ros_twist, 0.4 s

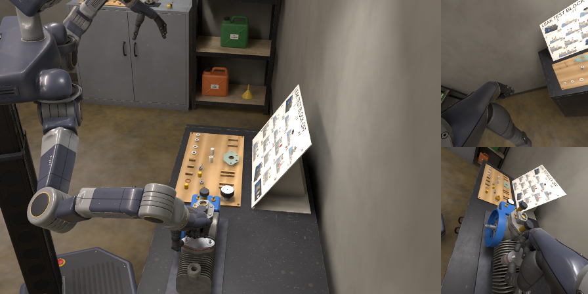R 341 -587 126, 0 -2 -100, 80 60 -2, 13, tips 18 26 107, 18 65 107, 7 44 65, -10 42 58, -22 41 53. L 422 297 360, 0 0 -100, -100 0 0, 96, tips 15 12 123, 21 -106 124, 4 -106 125, -13 -107 122, -28 -104 102. Base. Camera 155 -1294 887, 29 79 -55, 95 -32 4

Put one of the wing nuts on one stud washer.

right_twist: {linear: {x: 0.001, y: 0.000, z: 0.002}, angular: {x: 0.00, y: 0.00, z: 0.00}}
right_gripper: {position: 0.013}
right_thumb: {thumb_x: 0.000, thumb_y: 0.003, thumb_z: -0.003}
right_index: {index_x: -0.003, index_y: 0.003, index_z: 0.000}
right_middle: {middle_x: -0.002, middle_y: 0.000, middle_z: 0.018}
right_ring: {ring_x: 0.000, ring_y: -0.002, ring_z: 0.013}
right_little: {little_x: -0.001, little_y: -0.002, little_z: 0.011}
left_twist: {linear: {x: 0.000, y: 0.000, z: 0.000}, angular: {x: 0.00, y: 0.00, z: 0.00}}
left_gripper: {position: 0.096}
left_thumb: {thumb_x: 0.000, thumb_y: 0.000, thumb_z: 0.000}
left_index: {index_x: 0.000, index_y: 0.000, index_z: 0.000}
left_middle: {middle_x: 0.000, middle_y: 0.000, middle_z: 0.000}
left_ring: {ring_x: 0.000, ring_y: 0.000, ring_z: 0.000}
left_little: {little_x: 0.000, little_y: 0.000, little_z: 0.000}
cmd_vel: {linear: {x: 0.000, y: 0.000}, angular: {z: 0.000}}
